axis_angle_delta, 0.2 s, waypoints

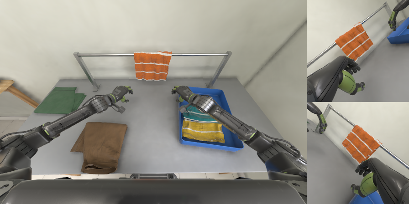R 539 -143 141, 41 21 -89, 81 37 46, 39, tips 15 20 124, 21 74 126, 4 74 125, -13 75 122, -28 76 109. L 539 157 140, 42 -20 -89, -80 38 -46, 39, tips 15 -20 125, 21 -74 126, 4 -74 125, -13 -75 122, -28 -76 109. Base. Head 0 52. Camera 98 0 652, 61 0 -79, 0 -100 0

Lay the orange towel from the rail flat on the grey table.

right position: 1.8 0.6 0.3; rotation: 0.86 -0.29 -0.42 8.4; gripper: 3.9; thumb: 0.0 0.0 0.0; little: 0.0 0.0 0.0
left position: 1.7 0.6 0.3; rotation: -0.85 -0.31 0.42 8.5; gripper: 4.0; thumb: 0.0 0.0 0.0; middle: 0.0 0.0 0.0; little: 0.0 0.0 0.0
base: 0.0 0.0 0.0
